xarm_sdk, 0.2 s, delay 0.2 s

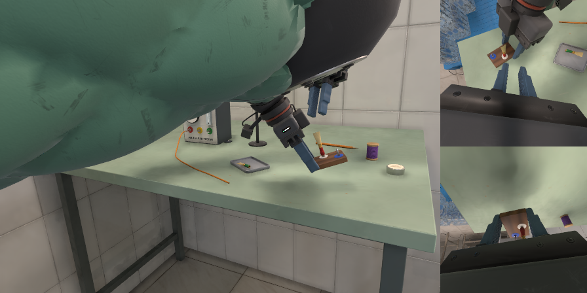R 811 418 60, 52 -13 -84, 30 95 3, 49. L 858 484 160, -34 -42 -84, -39 88 -28, 21. Camera 511 -197 294, 15 95 -27, 98 -17 -6
right.set_servo_cartesian([810.6, 418.2, 60.0, 178.0, 32.3, 161.7])
right.set_gripper_position(377)
left.set_servo_cartesian([857.8, 484.3, 160.2, -161.5, -27.8, -164.8])
left.set_gripper_position(163)

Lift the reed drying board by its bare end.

right.set_servo_cartesian([804.4, 410.7, 75.3, 179.7, 42.5, 173.2])
right.set_gripper_position(301)
left.set_servo_cartesian([847.9, 452.4, 146.3, -158.9, -32.5, -163.2])
